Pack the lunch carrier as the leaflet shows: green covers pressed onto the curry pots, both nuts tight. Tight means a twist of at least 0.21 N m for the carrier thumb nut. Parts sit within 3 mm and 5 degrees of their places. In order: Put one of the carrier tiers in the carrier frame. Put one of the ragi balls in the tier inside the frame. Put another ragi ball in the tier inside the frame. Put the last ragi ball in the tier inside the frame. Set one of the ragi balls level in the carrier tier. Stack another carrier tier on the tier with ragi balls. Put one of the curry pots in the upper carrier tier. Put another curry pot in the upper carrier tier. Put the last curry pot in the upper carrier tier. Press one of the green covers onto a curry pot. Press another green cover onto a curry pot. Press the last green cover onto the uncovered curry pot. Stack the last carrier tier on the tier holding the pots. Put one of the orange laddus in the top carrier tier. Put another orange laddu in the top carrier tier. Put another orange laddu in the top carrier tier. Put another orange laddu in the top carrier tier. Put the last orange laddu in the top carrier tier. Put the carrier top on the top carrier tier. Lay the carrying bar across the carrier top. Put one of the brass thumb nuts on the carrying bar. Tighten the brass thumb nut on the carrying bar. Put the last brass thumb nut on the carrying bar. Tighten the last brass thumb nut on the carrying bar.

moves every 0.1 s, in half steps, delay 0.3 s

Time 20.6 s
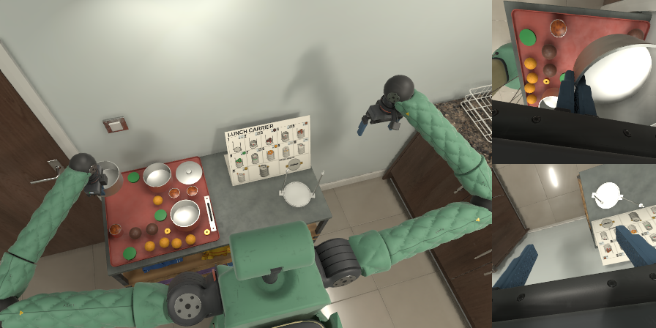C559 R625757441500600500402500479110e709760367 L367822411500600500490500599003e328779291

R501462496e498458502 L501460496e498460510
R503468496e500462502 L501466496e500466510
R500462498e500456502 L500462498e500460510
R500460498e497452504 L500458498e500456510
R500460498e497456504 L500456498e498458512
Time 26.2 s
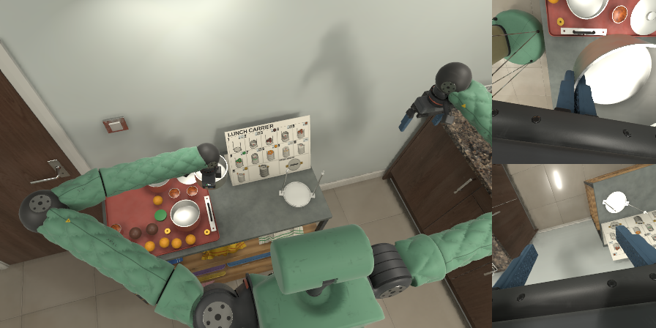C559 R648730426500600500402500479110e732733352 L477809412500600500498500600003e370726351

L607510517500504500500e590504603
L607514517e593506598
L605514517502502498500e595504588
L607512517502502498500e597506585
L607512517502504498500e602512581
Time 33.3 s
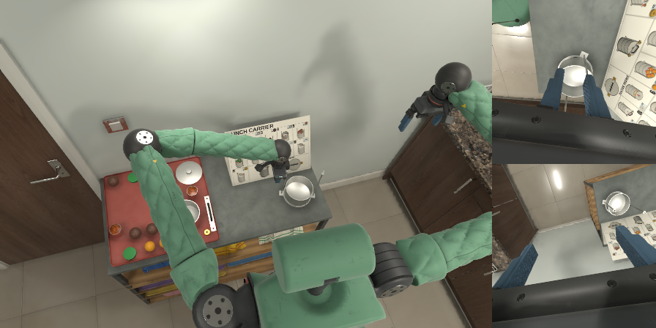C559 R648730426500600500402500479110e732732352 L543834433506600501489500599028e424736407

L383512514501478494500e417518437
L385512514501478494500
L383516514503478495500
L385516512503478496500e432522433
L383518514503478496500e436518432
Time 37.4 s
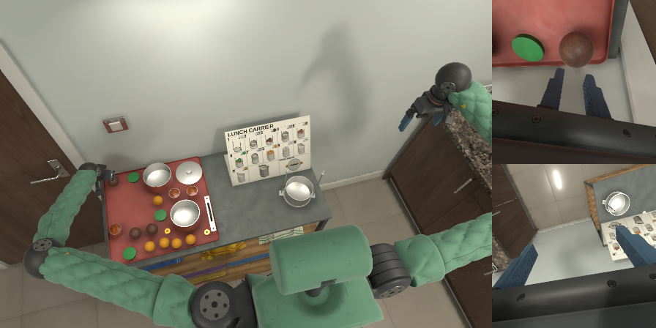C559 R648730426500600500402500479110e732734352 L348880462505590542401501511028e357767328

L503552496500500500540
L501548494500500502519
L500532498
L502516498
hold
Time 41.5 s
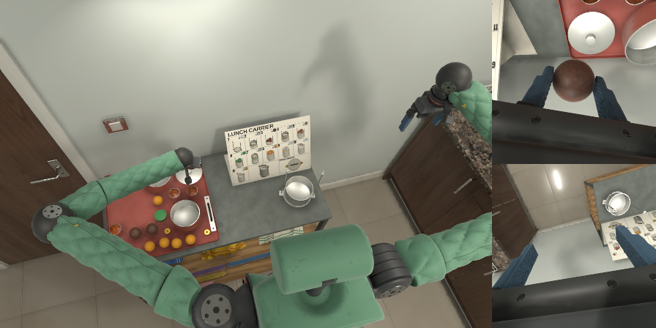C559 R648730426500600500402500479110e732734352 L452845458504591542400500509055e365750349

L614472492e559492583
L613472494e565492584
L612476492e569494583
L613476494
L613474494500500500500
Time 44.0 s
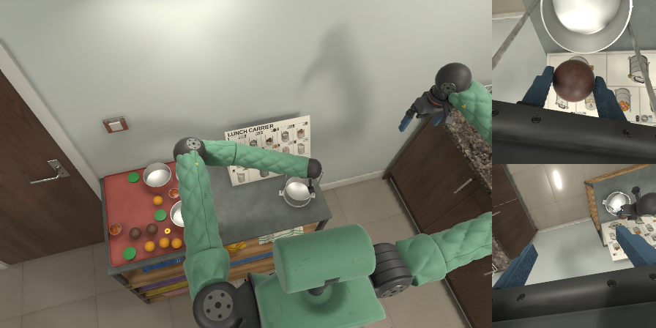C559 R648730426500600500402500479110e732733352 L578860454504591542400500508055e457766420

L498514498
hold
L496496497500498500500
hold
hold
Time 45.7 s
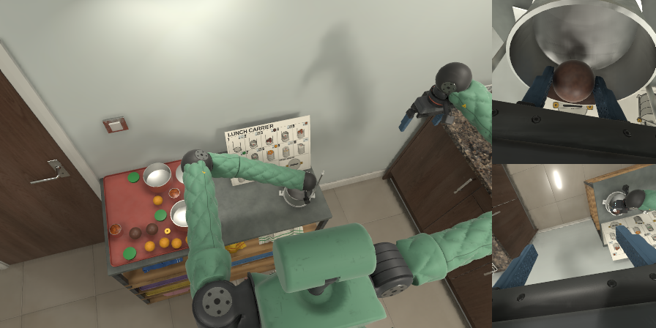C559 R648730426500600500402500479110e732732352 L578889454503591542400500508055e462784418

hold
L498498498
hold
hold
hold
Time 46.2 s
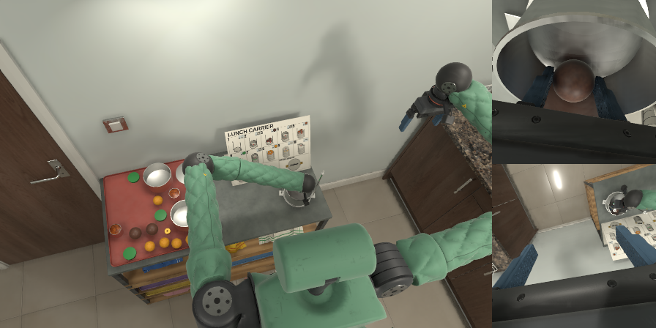C559 R648730426500600500402500479110e732732352 L578893454503591542400500508055e463787417

hold
hold
hold
L497498495
hold
hold
hold
L498498498500500500506
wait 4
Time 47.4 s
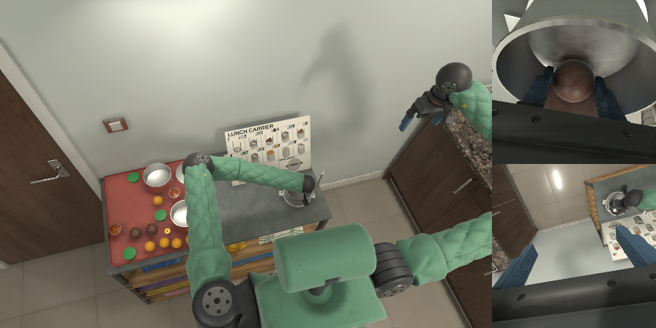C559 R648730426500600500402500479110e732732352 L577893454503591542400500508060e462787417

hold
L498486498
L498474498e507484505
L498456498
L498438498
L498412498e495454507
L498390498e494438509
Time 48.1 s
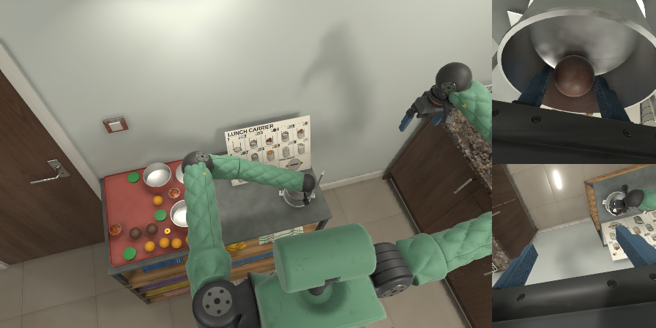C559 R648730426500600500402500479110e732732352 L577890454503591542400500508061e462786418

L498380498e492430509
L498380498e493432507
L498376500e493428505
L496380497e491432502
L487386493e484438499
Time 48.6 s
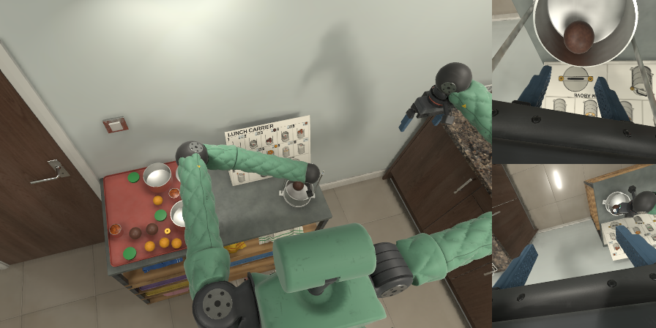C559 R648730426500600500402500479110e732732352 L577869454504591542400500508061e458772419

Re499498504 L473392491e473442493
L452418484498502502500e458452488
L434456475496506501500e440476482
L410478470493510503500e418484473
L393490464493514505500e407488465
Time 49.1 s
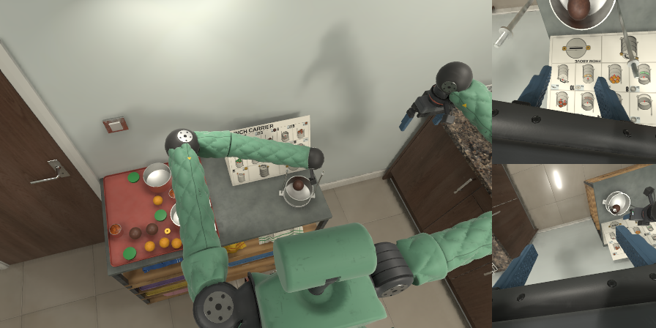C559 R648730426500600500402500479110e732732352 L574836453504591542400500508061e452752419

L385506461491516504500e404494459
L385506461491516504500e405494455
L389506462491516506500e409492453
L388512459491516506500e410496448
L386518459491516506500e410498441
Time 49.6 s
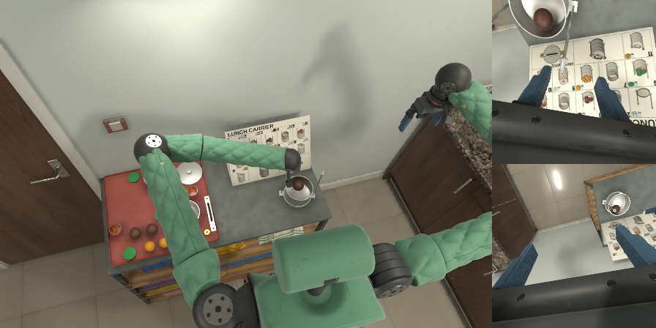C559 R648730426500600500402500479110e732733352 L549834445505593536402498519061e429747410

L385514463493516507500e414496438
L387514463493516507500e421494437
L387518461493516507500
L387522461490516508500
L389522462492516509500e429504429
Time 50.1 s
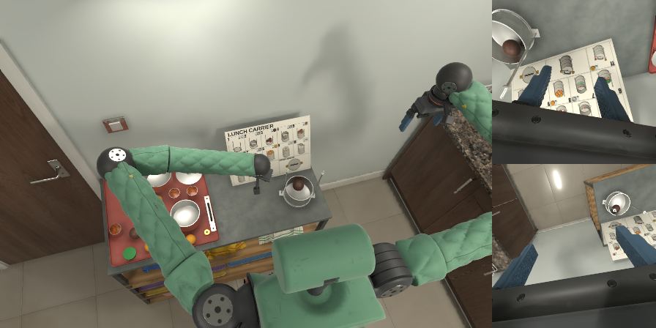C559 R648730426500600500402500479110e732733352 L521837436505596529406495533061e404744395

L387524463492516509500e431500425
L387526461492516509500e436500424
L391524464494516509500e441500425
L389528462494516509500e446502424
L385530461494516509500e448502420
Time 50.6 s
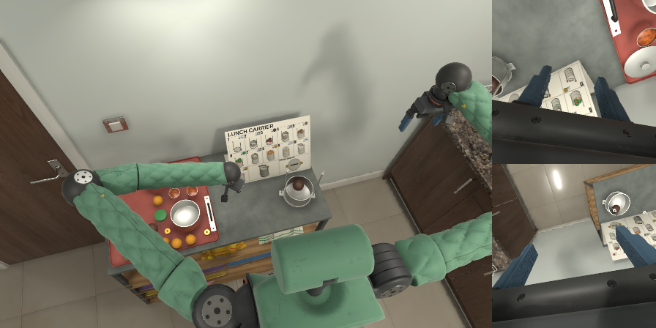C559 R648730426500600500402500479110e732734352 L494843427503598522412492546061e382744374

L387526463494518509500
L389526464494518509500
L387528463494516509500e453536407
L387530461494516509500e456542404
L385530463496516509500e461544400
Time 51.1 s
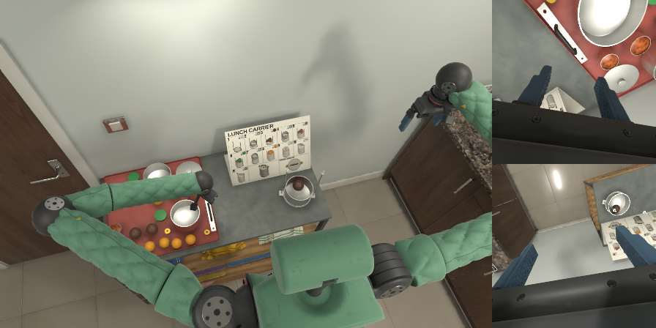C559 R648730426500600500402500479110e732733352 L463851417498599516421488561061e367744352

Re497490505 L387528463496518509500e468536406
L387528463496516511500
L387528463496518511500
Re497490505 L391528466498518510500e482526415
L394536467498516510500e487528422
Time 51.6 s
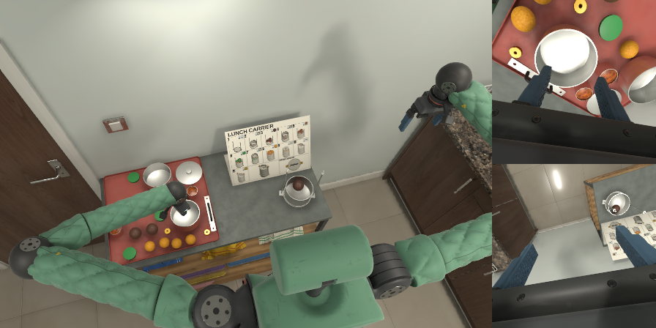C559 R648730426500600500402500479110e732734352 L435859408492599512433486573061e355753325

L399548466498516510500e492520439
L429554478498514510500e498516479
L458558486498512508500e502512511
L481552494499508506500e503512525
L492536498499506504500e504516523
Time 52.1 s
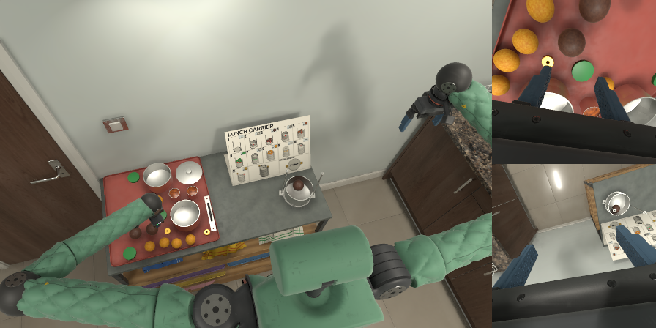C559 R648730426500600500402500479110e732734352 L410868401486598511445483581061e351758302

L498520498e502516513
hold
L501494496502500500500
hold
hold
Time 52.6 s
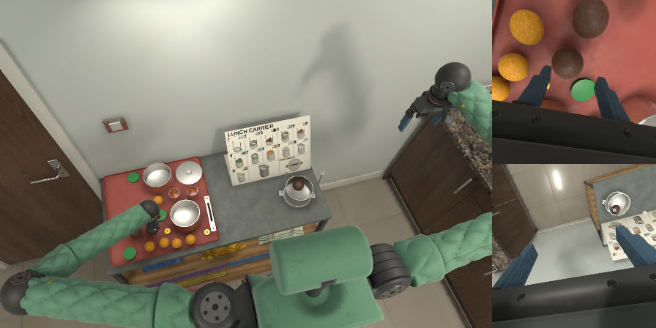C559 R648730426500600500402500479110e732734352 L404880399483598511451482585061e351762303

hold
hold
L502500500
L502498500
hold
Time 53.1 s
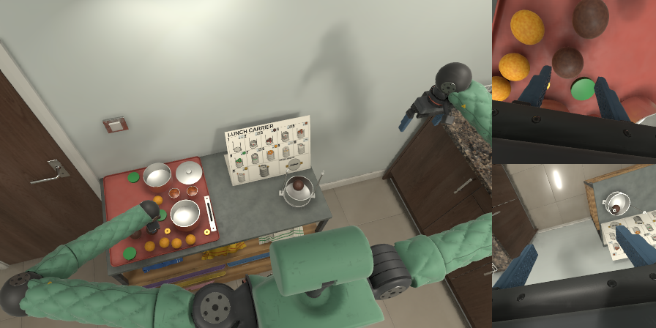C559 R648730426500600500402500479110e732734352 L404879399483598512451481585061e351762302

hold
hold
hold
L500522498500500500509
L498546498
L498558498
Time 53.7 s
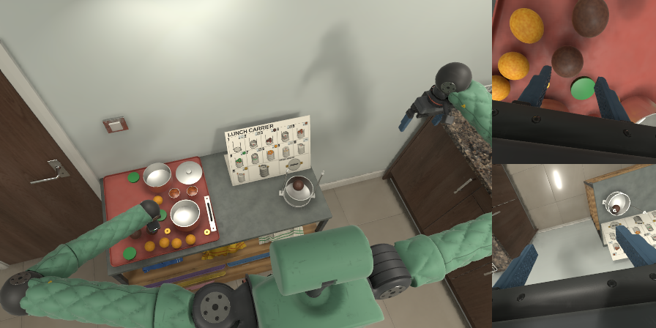C559 R648730426500600500402500479110e732734352 L404880399483598512451481585061e351762303

L498554500
L500542498
L500526498e505506527
L501512496
hold
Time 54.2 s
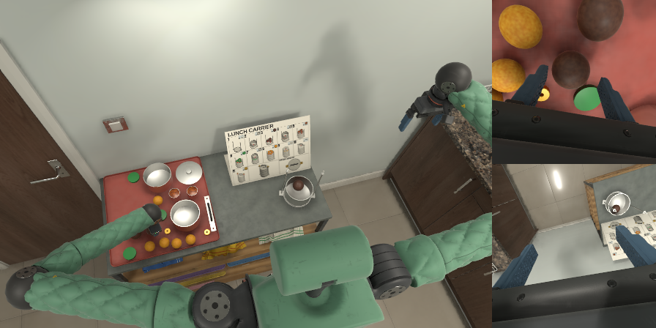C559 R648730426500600500402500479110e732734352 L404890399483598511451481585070e352766308

hold
hold
L500498498500500500483
hold
hold
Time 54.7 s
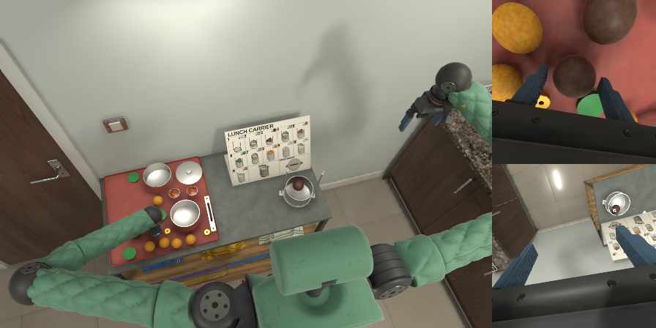C559 R648730426500600500402500479110e732734352 L404894399483598512451481585070e353767310

hold
L498496498
L498484498
L500466498
L502444498
L506426501
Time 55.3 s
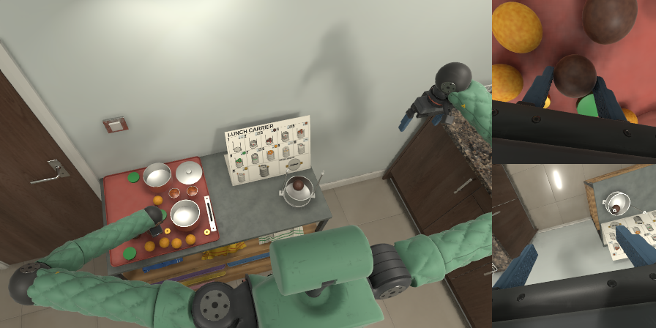C559 R648730426500600500402500479110e732734352 L404894399483598511451481585055e353767310

L520410504
L535398509e500474502
L558402514e504474529
L578412519
L593434523
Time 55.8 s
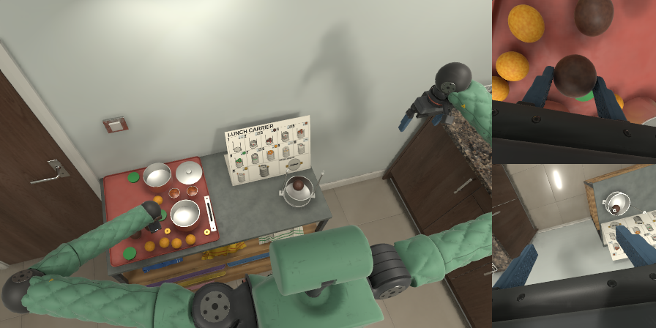C559 R648730426500600500402500479110e732734352 L405879400483598512451481585055e351763304

L601450526
L607458527e525486611
L609462526
L611462526
L611462526
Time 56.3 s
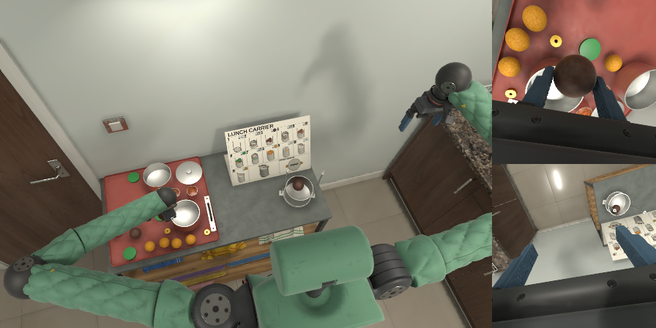C559 R648730426500600500402500479110e732734352 L426860405482598512451481585055e353758315

L607462525e548492618
L609462526e558486620
L605464525e561484614
L607464525
L607462525
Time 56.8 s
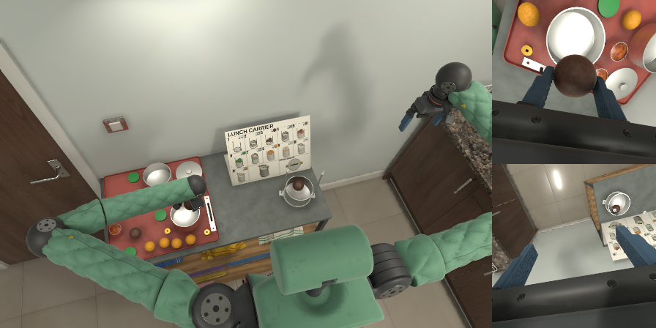C559 R648730426500600500402500479110e732734352 L454851413482598512451481585055e362756343

L607464525
L607466525e582490602
L607466525e588484599
L607468525
L611470526
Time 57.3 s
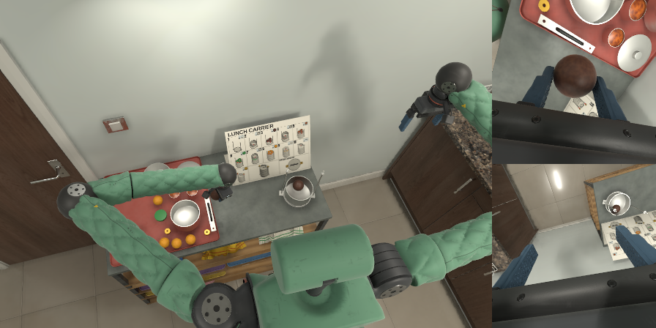C559 R648730426500600500402500479110e732734352 L482842420482598511451481585055e379753371

L609476526
L611472528e603494578
Re496490501 L609476526e606492574
L613476527e607498568
L611478526e606502562
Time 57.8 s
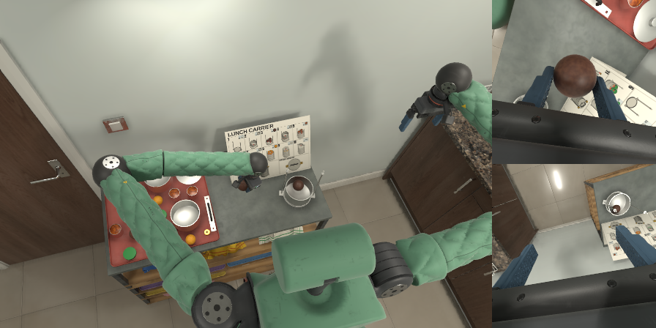C559 R648730426500600500402500479110e732733352 L511835427482598511451481585055e401750393

L611486524e611510559
L611486526e614506551
L609492526e613510547
L605502525e611520538
L599504526e608516534
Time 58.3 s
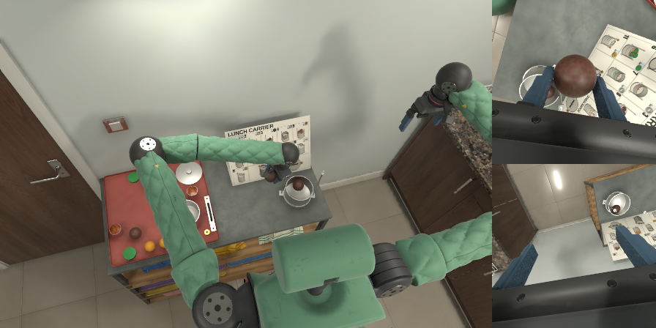C559 R648730426500600500402500479110e732732352 L540830435482598511451481585055e428749410

L576538517
L555556513
L526590503
L510608500e538574505
L498616498e530574502
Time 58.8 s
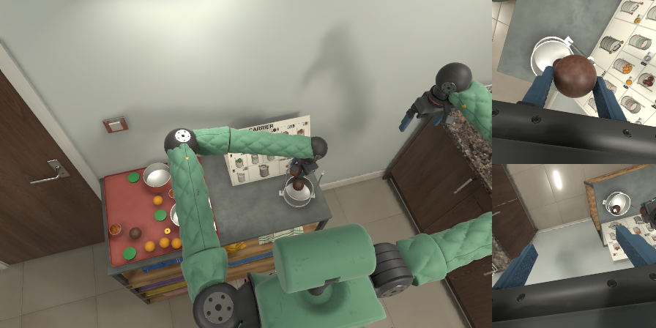C559 R648730426500600500402500479110e732732352 L565831441482598511451481585055e453752419

L498614498e529572500
L497602495e523566498
L498580498e521554498
L499560496e519544498
L498536498e516528499
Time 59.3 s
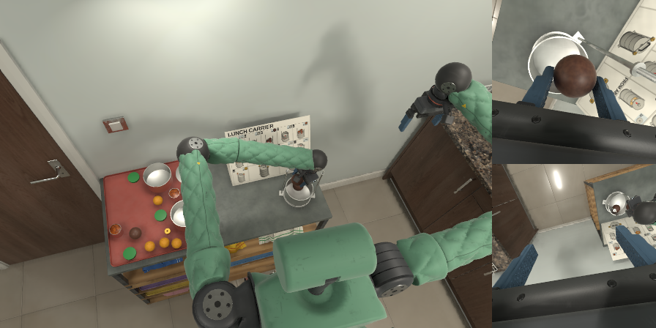C559 R648730426500600500402500479110e732732352 L571856443482598511451481585055e460768420

L497518495e513520498
Le510512500
L498494498
hold
hold
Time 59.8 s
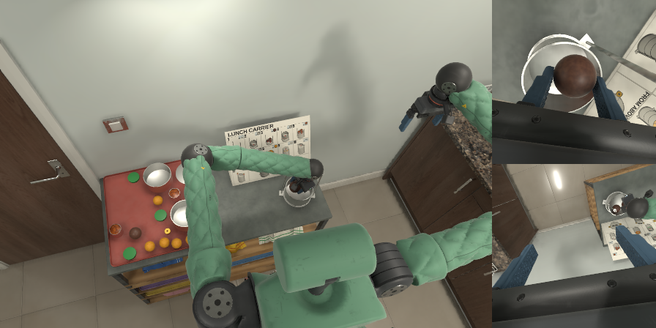C559 R648730426500600500402500479110e732732352 L571874443482598512451481585055e462776419

hold
hold
L497496495
hold
hold
hold
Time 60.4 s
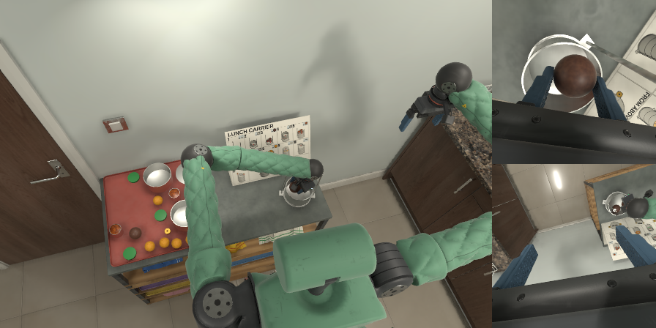C559 R648730426500600500402500479110e732732352 L571874443482598512451481585055e462776419

L498510498
L498526498
L498548498
L498558498
L497556495
L496544497e519532496
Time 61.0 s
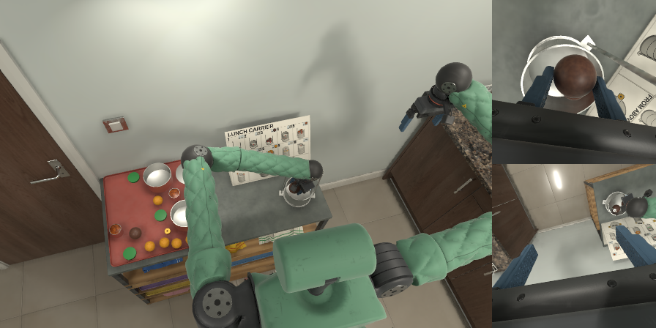C559 R648730426500600500402500479110e732732352 L570876443482598512451481585055e462778419

L497532495e517522497
L497520495e515516499
L497512495
L498506498
L498502498
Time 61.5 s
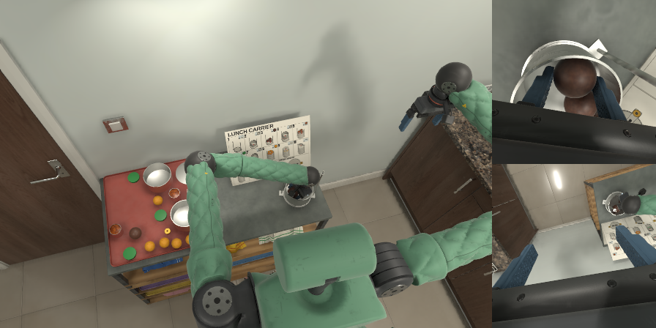C559 R648730426500600500402500479110e732732352 L570890443482598511451481585055e465786418

L498498498
hold
hold
L498498498500498500506
hold
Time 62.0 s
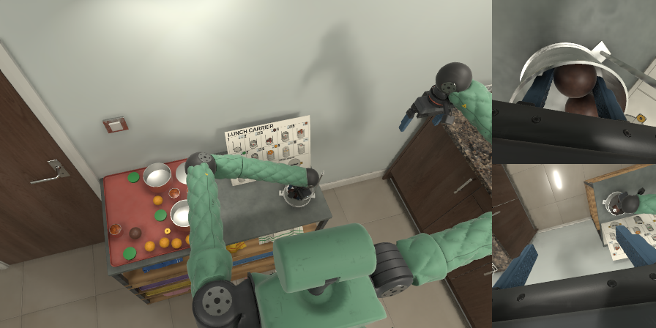C559 R648730426500600500402500479110e732732352 L570893442482598512451481585055e465787418

L498496498500500500500
hold
hold
L498498498
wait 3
L498488498
L498476498
L498456498
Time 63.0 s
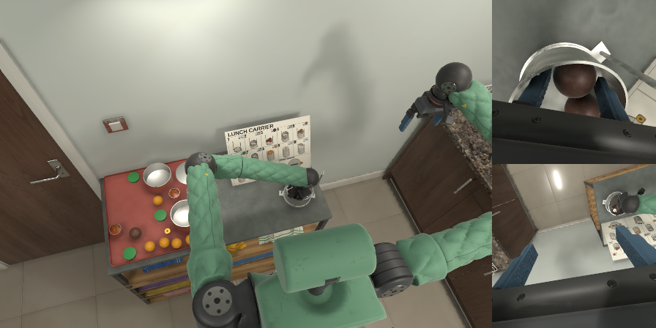C559 R648730426500600500402500479110e732732352 L570893442482598511451481585061e465787418

L498438498
L498412498e496450509
L498392498e496442509
L498382498e492434509
L498378498
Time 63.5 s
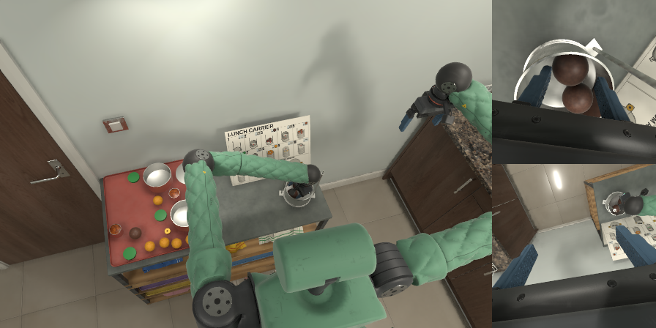C559 R648730426500600500402500479110e732732352 L570883442482598511451481585061e463783418

L499382496
L498380498
L496382497e495436503
L493392496
L485420495
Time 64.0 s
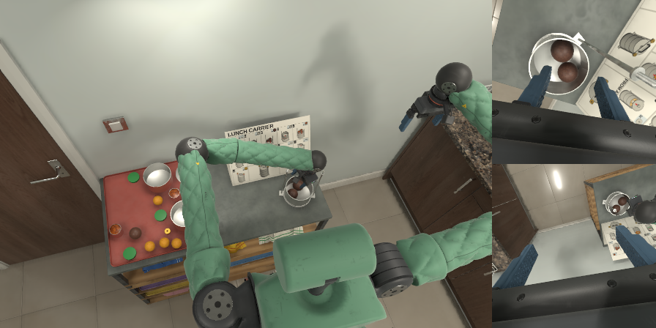C559 R648730426500600500402500479110e732732352 L570856442483598512451481585061e459766420

L471450492500496500500
L438484482498488500500
L409496474496478497500e422508480
L390506468495472495500e404514471
L385508465495470495500e399514464
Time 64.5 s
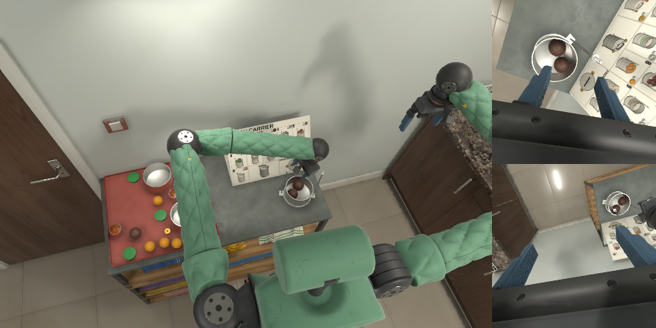C559 R648730426500600500402500479110e732733352 L566833441482598511450481584061e453753419

L383516464495470497500e398522459
L386512467495472497500e399516453
L390512468495472495500e400514448
L391514466495472495500
L389518466497470495500
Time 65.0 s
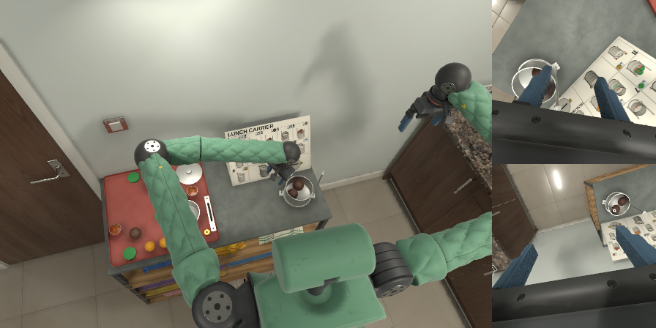C559 R648730426500600500402500479110e732732352 L538836434484599503430487570061e428755410

L388518468497470495500
L386520467497470495500e405518422
L390520468497472495500e412516419
L388520470497472493500e414512411
L392522468497472493500e418516408
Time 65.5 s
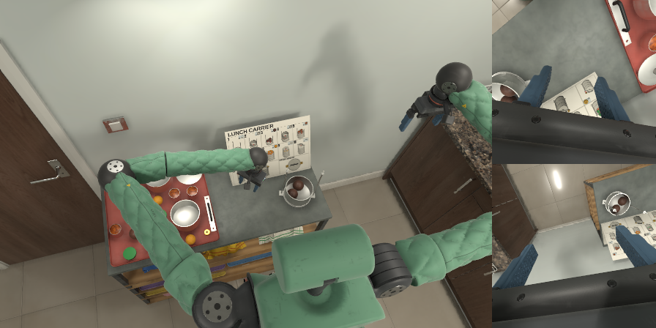C559 R648730426500600500402500479110e732733352 L510840426489599497414492550061e400759392

L390520470499472494500e423514403
L390520468499472496500e430510402
L390520468499472496500
L388522470499470494500
L392520470499472494500
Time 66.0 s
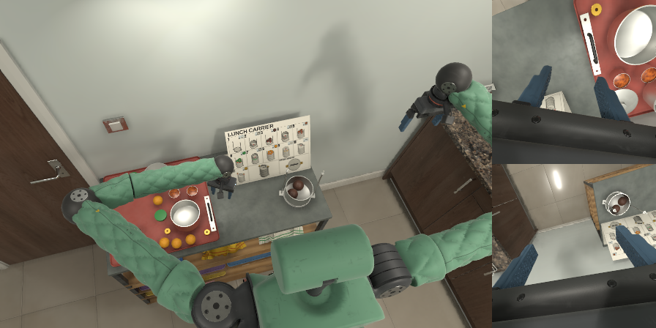C559 R648730426500600500402500479110e732733352 L482846419496600493404498527061e377762368

L390522470499470494500e452502395
L390522470499470494500
L389522472501472494500
L392522470501472494500
L392520470501472494500
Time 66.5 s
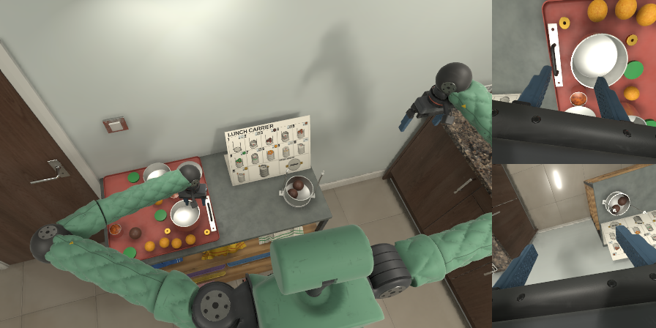C559 R648730426500600500402500479110e732733352 L453852411504600492400504501061e360764338

L387520472503470495500e480496404
L388522470503472495500e485490411
L392522470503472495500
L387522472501470494500
L391520472503472495500
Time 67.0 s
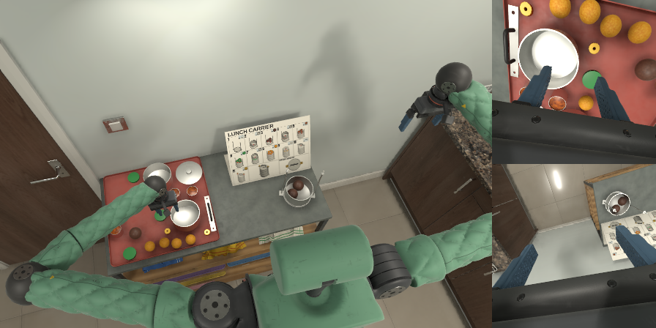C559 R648730426500600500402500479110e732733352 L425858404511599495403510476061e352764309

L393522473503472496500
L397530473503472496500
L407540477503472495500
L430552482505476497500
L461556490504482499500
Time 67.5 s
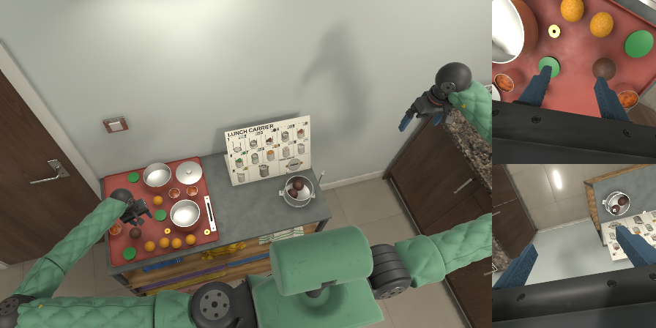C559 R648730426500600500402500479110e732733352 L397865397516599501413515452061e350763287

L485548495502486498500
L495536497500490498500
L500518498
hold
hold
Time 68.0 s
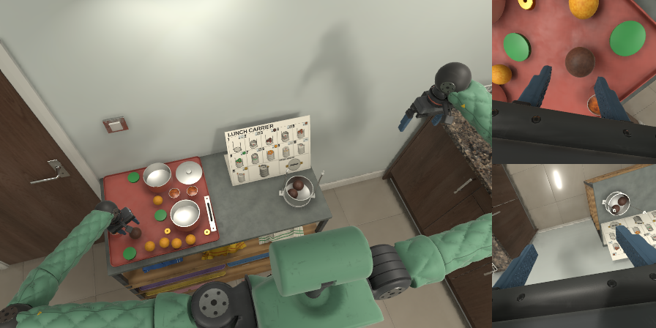C559 R648730426500600500402500479110e732733352 L384878394519598506424519438061e351764281

hold
hold
hold
L502498500
L504498501
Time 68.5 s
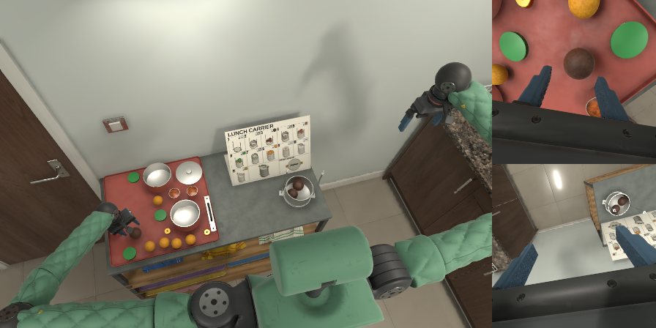C559 R648730426500600500402500479110e732733352 L384879394519598507424519437061e351764282

hold
hold
hold
L500520498502500500509
L501544496e500508533
L503558496
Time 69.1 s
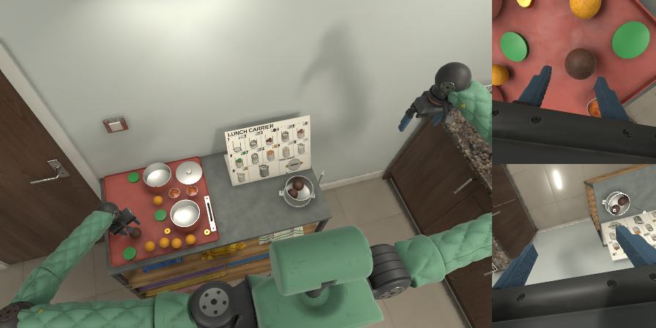C559 R648730426500600500402500479110e732733352 L384880395519598506424519437061e351765282

L502552500
L500542498
L500526498
L501512496
hold
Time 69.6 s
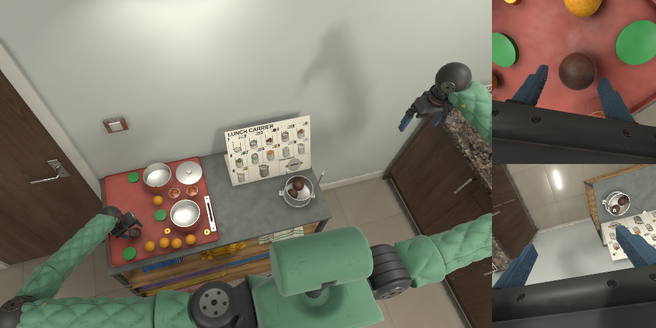C559 R648730426500600500402500479110e732733352 L385889394519598507424519438070e351766287

hold
hold
L500496500500500500483
hold
hold
